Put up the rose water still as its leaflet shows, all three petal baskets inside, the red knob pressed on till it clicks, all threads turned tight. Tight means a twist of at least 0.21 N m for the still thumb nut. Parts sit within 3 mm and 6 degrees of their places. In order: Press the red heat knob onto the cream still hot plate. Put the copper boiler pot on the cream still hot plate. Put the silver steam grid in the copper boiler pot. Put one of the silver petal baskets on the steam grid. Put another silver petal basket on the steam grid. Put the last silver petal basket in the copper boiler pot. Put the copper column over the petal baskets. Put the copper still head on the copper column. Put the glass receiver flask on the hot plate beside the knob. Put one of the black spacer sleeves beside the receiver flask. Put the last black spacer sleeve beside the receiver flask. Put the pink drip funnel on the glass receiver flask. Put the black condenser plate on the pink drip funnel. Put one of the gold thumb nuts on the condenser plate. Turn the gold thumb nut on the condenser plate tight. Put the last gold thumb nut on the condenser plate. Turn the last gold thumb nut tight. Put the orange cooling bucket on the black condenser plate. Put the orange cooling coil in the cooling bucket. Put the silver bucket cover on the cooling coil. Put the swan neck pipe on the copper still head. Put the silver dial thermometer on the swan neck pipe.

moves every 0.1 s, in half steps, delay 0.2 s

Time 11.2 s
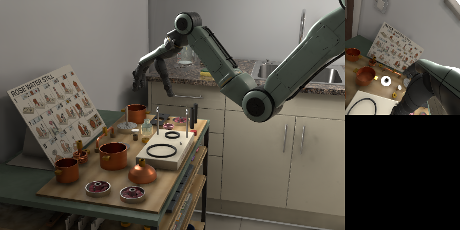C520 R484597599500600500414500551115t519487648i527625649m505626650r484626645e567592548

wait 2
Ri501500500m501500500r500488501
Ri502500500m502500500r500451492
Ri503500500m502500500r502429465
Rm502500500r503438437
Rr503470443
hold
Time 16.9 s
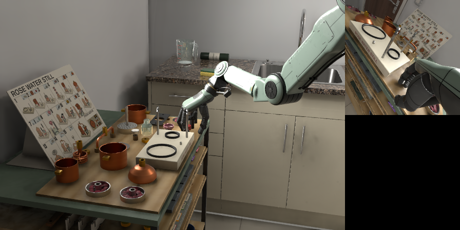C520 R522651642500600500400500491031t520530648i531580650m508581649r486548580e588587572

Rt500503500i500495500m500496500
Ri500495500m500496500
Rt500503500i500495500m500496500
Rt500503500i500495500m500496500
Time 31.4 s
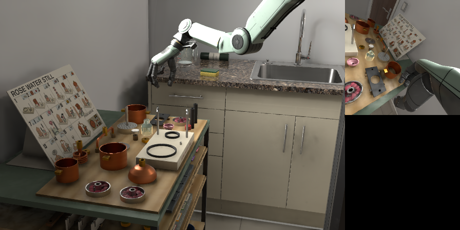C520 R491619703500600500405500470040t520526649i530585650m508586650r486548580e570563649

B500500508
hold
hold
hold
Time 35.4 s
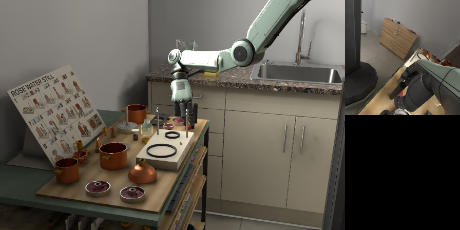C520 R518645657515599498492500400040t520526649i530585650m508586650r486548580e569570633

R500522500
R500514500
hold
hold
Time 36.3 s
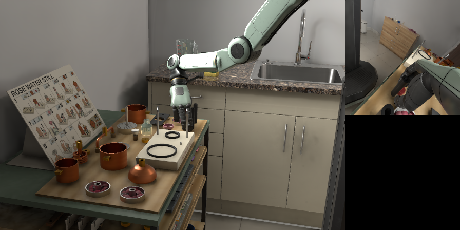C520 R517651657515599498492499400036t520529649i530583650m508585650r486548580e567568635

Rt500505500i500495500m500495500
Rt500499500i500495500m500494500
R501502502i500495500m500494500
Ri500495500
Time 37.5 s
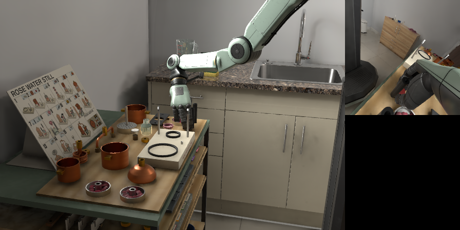C520 R517651658515599499492500400018t519533649i531569650m508572650r486548579e567568635

Ri498487496m499488495r500500497
Rr500500497
Rr500501497
hold
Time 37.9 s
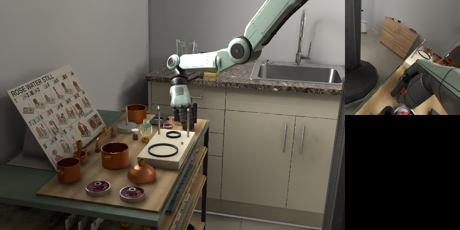C520 R517651658515599499492500400015t518536649i531568650m508572650r486549574e567568635

Rr500501497
hold
Ri497488495r500501497
hold
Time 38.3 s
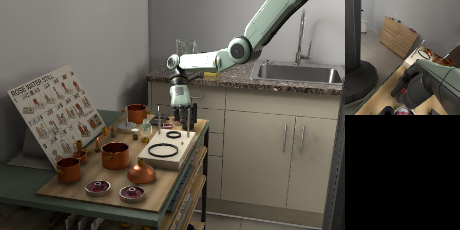C520 R517651658515599499492500400014t518536648i531567650m507572650r486550571e567568635

hold
Rr500501499
hold
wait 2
R499488498
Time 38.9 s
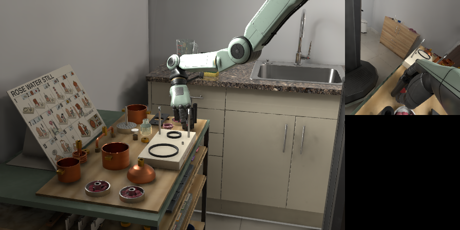C520 R517651658515599499492500400014t518536649i531567650m507572650r486551568e567568635

R497474497500502500500
R488462492500504500500
R475456486500508500500
R456454481500512500500
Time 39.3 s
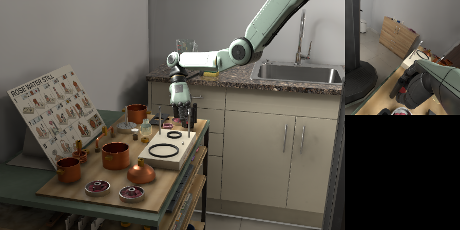C520 R517648657515599499491500400014t518536648i531567650m507572650r486551568e568569634

R439452477500514500500
R422450473500516500500
R413450472498518501500
R411452471498518501500
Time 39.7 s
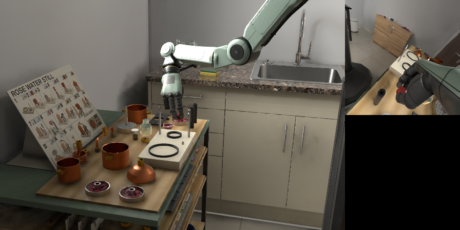C520 R506636653515599498482501402014t518536648i531567650m507572650r486551568e565569632

R410454469500520500500
R409456468500522500500
R412456464499522503500
R421452454499526503500
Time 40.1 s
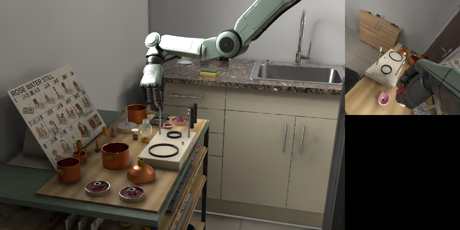C520 R486626646515599496468501405014t518536648i531567650m507572650r486551568e555562633

R435452444501530502500
R468460442501530502500
R500468442499526503500
R520472442498524501500
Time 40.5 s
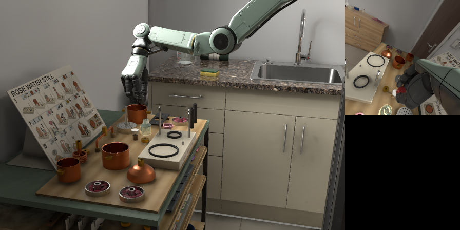C520 R470617637514599493451501413014t518536648i531567650m507572650r486551568e549559629

R537480446500522500500
R552488451500520500500
R562494449498520501500
R573500447498520501500
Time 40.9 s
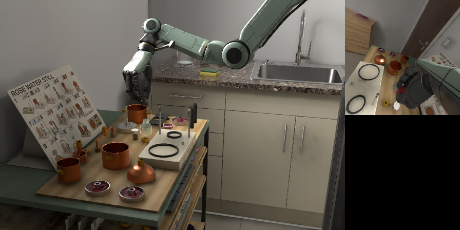C520 R475610623511599491434501425014t518536648i531567650m507572650r486551568e559569620

R585508444499520498500
R589516443499520498500
R587528443499520498500
R578546447499518498500
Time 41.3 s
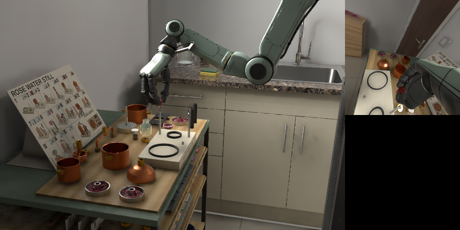C520 R491610611509599489423500436014t518536648i531567650m507572650r486551568e578580610

R566560454499516498500
R545572467499512498500
R524574480500508500500
R511564489
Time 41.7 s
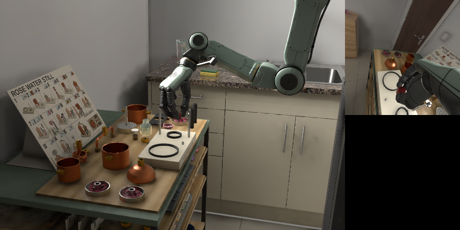C520 R507621600508599488415501447014t518536648i531567650m507572650r486551568e601586599

R502550495
R501536497
R500522500
R500514500t504525492i497487495m500487494
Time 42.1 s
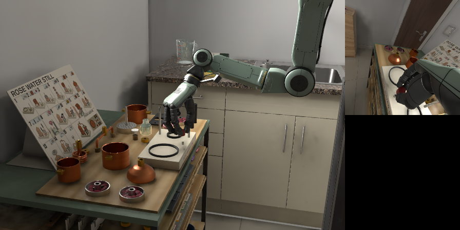C520 R509634597508599488414501449014t518536648i531567650m507572650r486551568e608587597

R500510500500502500500
R500506500
R500502500
hold
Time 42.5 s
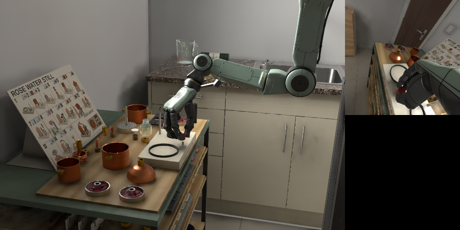C520 R509637597508599488414501450015t519536649i531567650m508572650r486551568e609587596

R500500500
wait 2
R500500500
R501502497
R503506497499500498500
R505508496
R503506497499498498500
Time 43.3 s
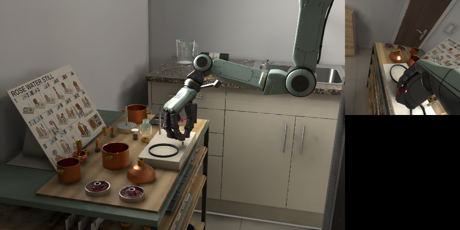C520 R509637597508599488414501450015t519536649i531568650m508572650r486551568e609587596

R501506497
R500506500
R500506500
R500506500
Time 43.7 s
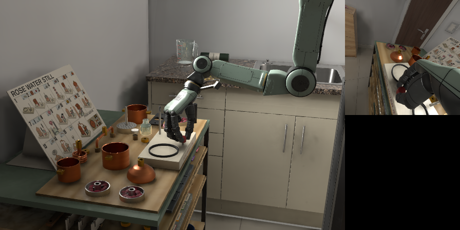C520 R509639596509599487414502449015t519536649i531568650m508572650r486551568e609587596

R500506500
R500508500
hold
R499500498
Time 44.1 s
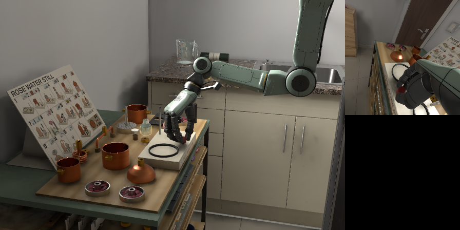C520 R509640597509599487414501449014t519536649i531567650m508572650r486551568e609587596

R497496499
hold
hold
hold
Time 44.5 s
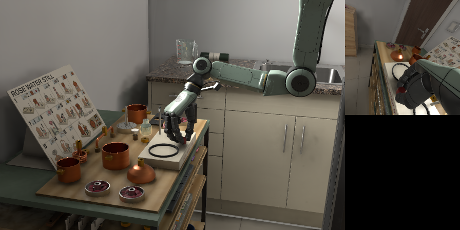C520 R510640597510599487414502449015t519535649i531567650m508571649r486551568e609587596

hold
R499500498t504534487i496483492m500485493
R499502498t505539484i496480491m499482491
R499504498
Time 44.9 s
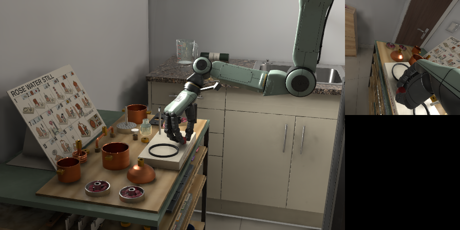C520 R510640597510599487414502449015t519535649i531567650m508571649r486551568e609587596

R499508498t505540483
R499510498
R497508499m500482491
R497510499
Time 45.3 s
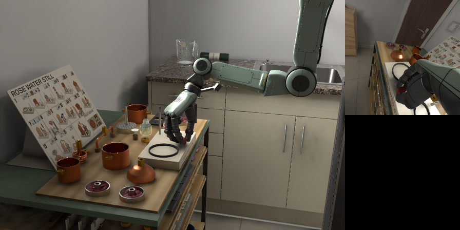C520 R510641597509599487414502449014t519536649i531567650m507571649r486551568e609587596

R499514498
R499516498
R499518498
R499522498i496483492
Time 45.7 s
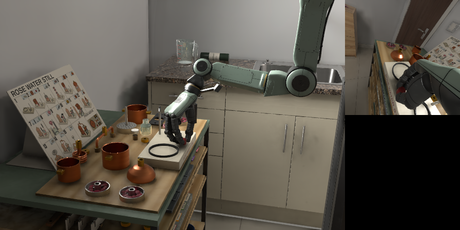C520 R510641597509599487414501449014t519535649i531566649m508571649r486551568e609587596

R499524498
R499528498
R499530498
R500532500
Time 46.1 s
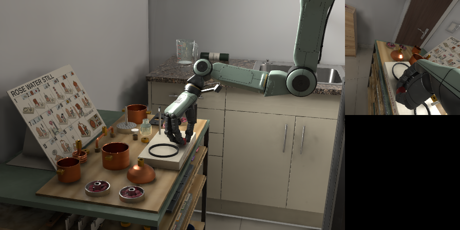C520 R509641597508599487414501449014t519535649i531566649m509571649r486551568e609587596

R500536500
R499538498
R497502499
hold
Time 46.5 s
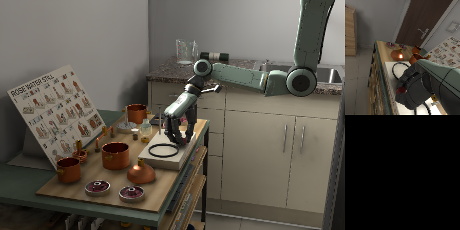C520 R509642597508599487414501449014t519534649i531565649m509570648r486551568e609587596

hold
hold
hold
hold
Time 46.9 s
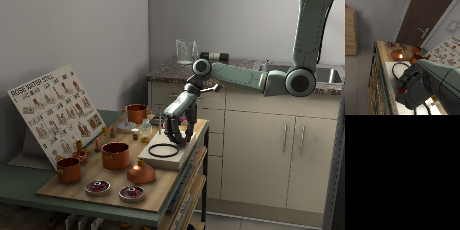C520 R510641597509599487414502449014t519535649i531566649m509571649r486551568e609587596

R499502498
R499498498
R499494498
R499492498
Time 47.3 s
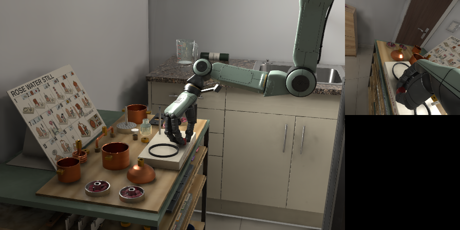C520 R510641597509599487414501449014t519535648i531566649m509571649r486551568e609587596

hold
hold
R502500499
hold
hold
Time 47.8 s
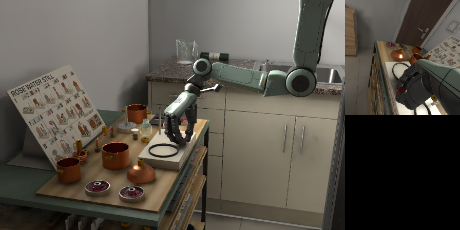C520 R510641597509599487414502449014t519535648i531566649m509571649r486551568e609587596

hold
R500500500500500500500
hold
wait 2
Rt504529490i497488495m499487494
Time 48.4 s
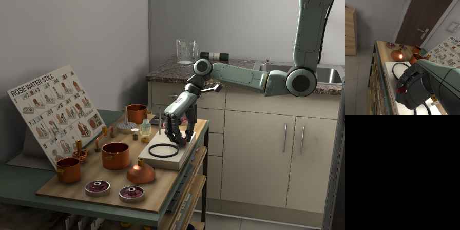C520 R510641597509599487414501449014t519535648i531566649m509571649r486551568e610587596

Rt501509498i499496499m500496499
Rt500499500i500501500m500501500
hold
Rm500501500
Rt500500499i500501500m500501500
Rt500498500i500503500m500503500
Rt501495500i500511500m500508500r500499504
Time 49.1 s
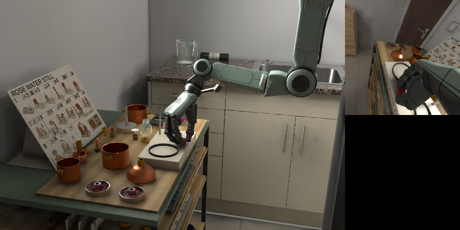C520 R510641597509599487414501449019t518532649i531568649m509573649r486551568e609587596

Rt501494500i500515500m500511500r500499506
Rt501497500i499511500m500507500r500499506
Rt500501500r500499507
Rm500499500r500499506
Rr500499505
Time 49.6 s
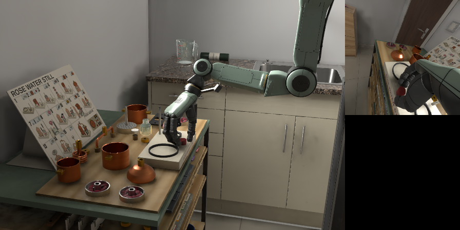C520 R510641597509599487414501449036t519527648i531582649m509583649r486550573e609587596

Rt500501500
Rr500499501
hold
hold
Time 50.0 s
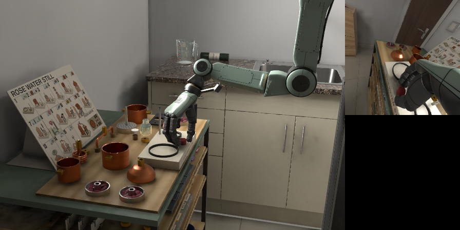C520 R510641597509599487414501449033t519529649i531582649m509582649r486549579e609587596

R499488498
R499476498
R500470500499500498500
R500472500
R498478501
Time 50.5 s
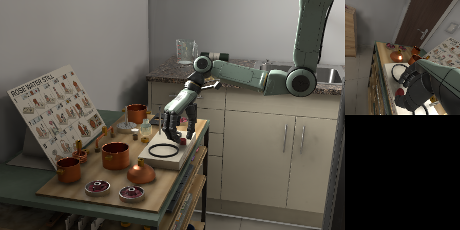C520 R510638596509599487414501449033t519529649i531582649m509582649r486548580e609587596

R500488500
R500494500
hold
hold
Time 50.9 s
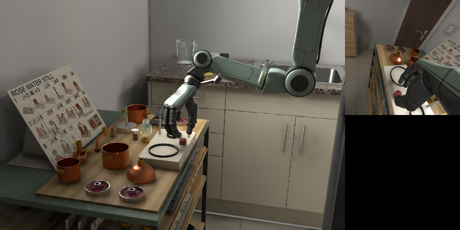C520 R509634596510599487414502449033t519529649i531582649m509582649r486548580e608587596

hold
Rt500499500i500502501
Rt500490502i499513503m499491495
Rt500475502i496527503m498475474
Rt500464500i493533500m499473455
Rt501467497i494530496m499482453
Ri495517496m500494471
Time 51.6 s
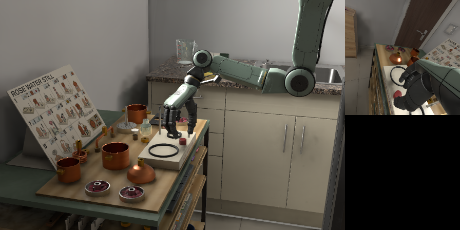C520 R509634596510599487414502449044t519520650i529595653m508571642r486548580e608587597

Rt500491498i495508497m501499485
Rm501499493
Rm501500495
hold
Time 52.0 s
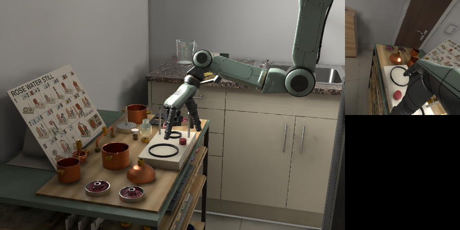C520 R509634596510599487414502449081t520488648i522624649m507553595r486548580e608587597

R495496498t500506501i500497501
R487488494501500502500i500495501
R471482488
R451482481503502503500i500498501
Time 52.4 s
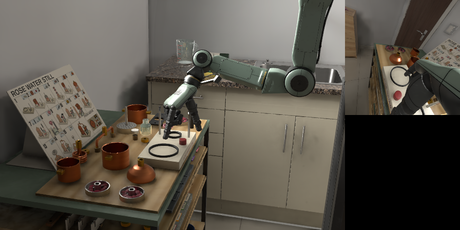C520 R509633596510599487414502449082t520488648i520625648m508553590r486548580e608587597

R429484475506502504500i500499500
R414486468507500506500
R405488463505502507500
R403492462505502507500
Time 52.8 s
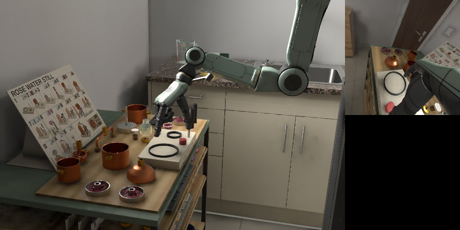C520 R499630592508599489414501450074t520493648i520620650m508553590r486548579e600586598

R403494463505502507500
R405498463505502507500
R408500464506502509500
R416504469506502509500
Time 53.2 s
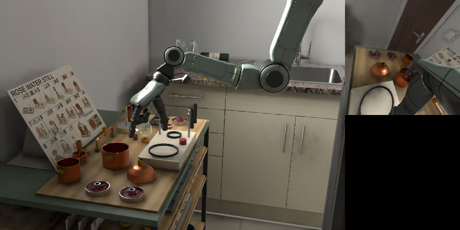C520 R477628585504600494413500451074t520493648i520619650m508553590r486548579e583583599

R431508474505502507500
R446510479504500505500
R462512485
R477512492501500504500
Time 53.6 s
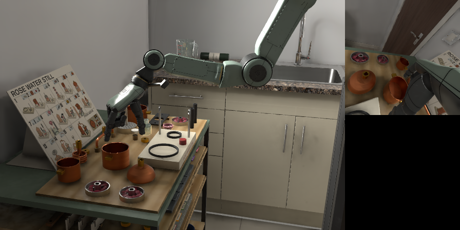C520 R460629578500600497413499451074t520493648i520619650m508553590r486548579e569578596

R490512497
R496512500
R500510500
hold
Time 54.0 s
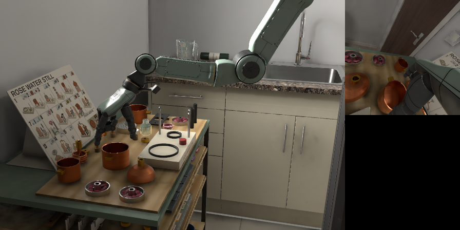C520 R453632575499600499413498451074t520493648i520619650m508553590r486548579e564575595

R501502502
hold
hold
R500500500
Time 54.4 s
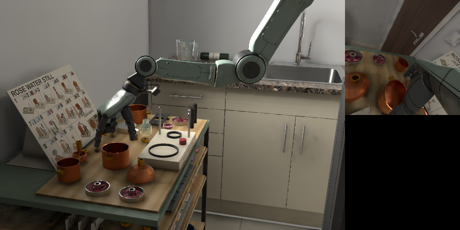C520 R453633575498600499413498451074t520493648i520619650m508553590r486548579e564575595

hold
R500504500
R500510500
R500520500
R498526501
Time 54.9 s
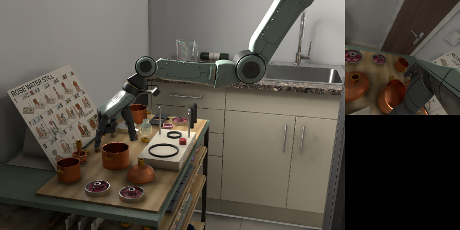C520 R453634575498600499413498451074t520493648i520619650m508553590r486548579e564575595

R498528501
R500524500
R500518500
R500512500
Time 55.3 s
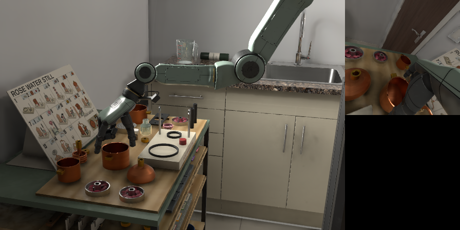C520 R452639576498600499413498451074t520493648i520619650m508553590r486548579e563575596

R501508502500502500500
hold
hold
Rt500503500i500497500
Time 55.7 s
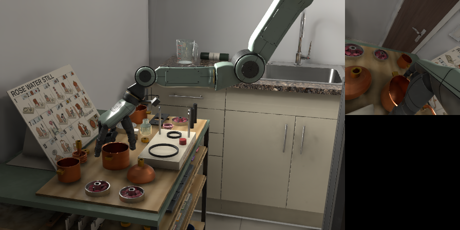C520 R453642576498600499412498452074t520493648i520619650m508553590r486548579e563575596

Rt500506500i500493500
Rt500506500
Rt500506500i500494500
Rt500506500i500493500
Rt500506500i500493500
Rt500502500i500498500
Rt500516501i500485501m500500498r500500499
Rt501531499i502470499m500499496r500500496
Rt502542496i503459496
Rm500500496r500500496
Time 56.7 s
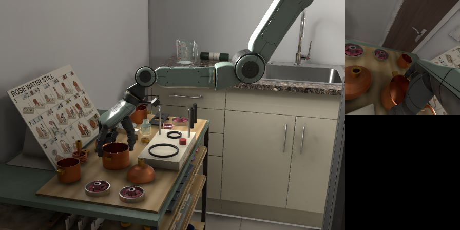C520 R453642576498600499412498452059t520502648i520609650m508553590r486548579e563575595

Rt503542495i504458495m500500496r500500497
Rm500500496r500500497
Rm500500496r500501497
Rm500500496r500501497
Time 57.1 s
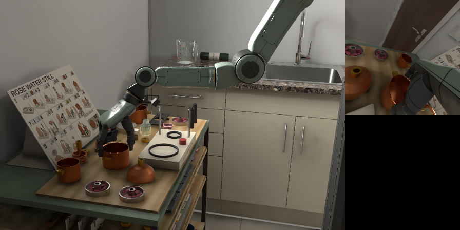C520 R453642576498600499412498452057t519504649i519608650m508552585r486548575e563575595

R499496498
R500486500m500500496r500501497
R502470499500502500500
R510456503500512500500
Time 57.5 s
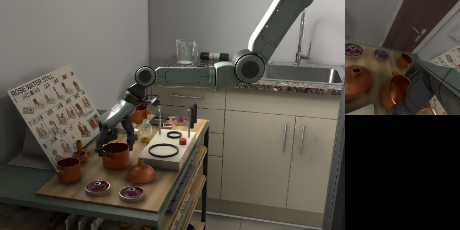C520 R453642576499600499412498452056t519505649i519607650m508552580r486549571e563575595

R520446503500520500500t502541495m500501498r500501498
R527450504500528500500
R530458505500534500500
R533466506500536500500
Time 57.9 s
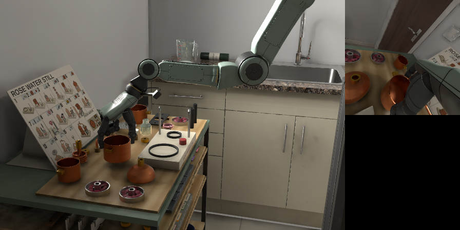C520 R454635576498600499410498457056t519505649i519607650m508552577r486550569e567577595

R533472506500536500500
R532478504500536500500
R535480505502536499500
R535482505502536499500
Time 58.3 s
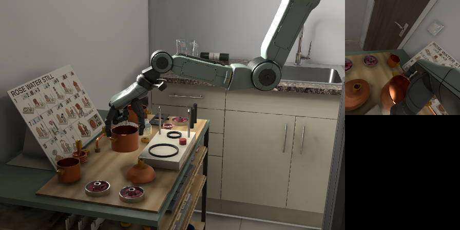C520 R461626577498600499402498482056t519505649i519607650m508553576r486551567e577581593

R533484506499538498500
R532488504499536498500
R532488504502536499500
R535490505502536499500
